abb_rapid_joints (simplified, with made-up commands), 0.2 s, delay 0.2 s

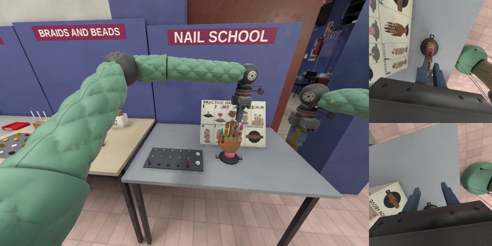R joints 107 47 -101 97 -79 90 -56, 811 -265 181, 0 0 -100, -97 -25 0, 53. L joints 115 23 -105 91 113 -85 -11, 799 -8 250, 0 -1 -100, -97 -26 0, 14. Torso joints 487. Camera 144 31 520, 84 32 -44, 35 -94 0
T_ROB_R: MoveAbsJ [106.8,47.5,-100.8,97.5,-79.1,89.9,-55.6], v10, fine, tool0;
T_ROB_R: g_MoveTo 52.5;
T_ROB_L: MoveAbsJ [115.3,23.4,-105.2,90.8,112.8,-85.0,-11.4], v10, fine, tool0;
T_ROB_L: g_MoveTo 14.1;
Set_torso [486.9];

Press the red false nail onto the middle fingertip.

T_ROB_L: MoveAbsJ [117.1,29.1,-105.2,97.6,112.8,-85.2,-10.3], v300, fine, tool0;
